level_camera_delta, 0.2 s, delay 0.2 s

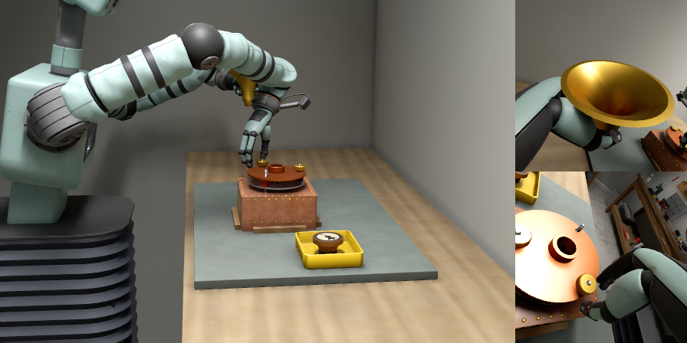R -6 383 1601, -2 100 1, -58 0 -82, 30, tips 14 19 104, 13 65 105, 5 59 105. L -27 284 1974, 9 30 -95, -100 1 -9, 28, tips 13 -19 105, 20 -58 105, 5 -60 105. Base. Camera 1363, 0 25 97, 100 1 0

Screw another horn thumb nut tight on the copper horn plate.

R510503490500391498494t500501500i507489499m501500500 L504500495501500501485t501487498i499507498m500506499 B500499499
